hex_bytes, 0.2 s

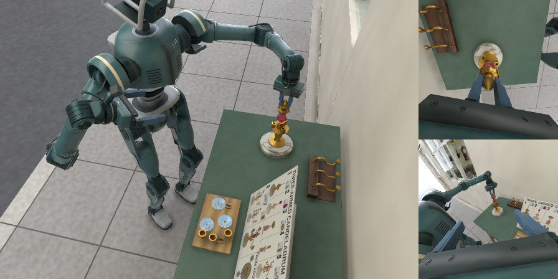R -185 688 731, 75 37 54, 56 6 -82, 110. L 303 982 1041, 0 100 -1, -85 0 53, 25. Base. Camera 1254, -1 76 65, 100 2 0

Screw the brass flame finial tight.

8008008008008008000007FD7FB8018057F5C22DFE800800800
